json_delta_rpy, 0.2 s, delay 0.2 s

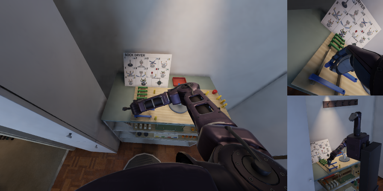R 473 -52 86, 0 0 -100, 94 -34 0, 7, tips 12 29 104, 21 47 106, 5 49 105, -8 33 49, -18 34 44. Base. Camera 123 -17 710, 59 -12 -80, -20 -98 0

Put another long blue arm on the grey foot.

{"arm": {"position": {"x": -4.0, "y": -44.2, "z": 19.8}, "rotation": {"roll": -1.0, "pitch": 0.4, "yaw": -11.6}, "grip": 0.00}}
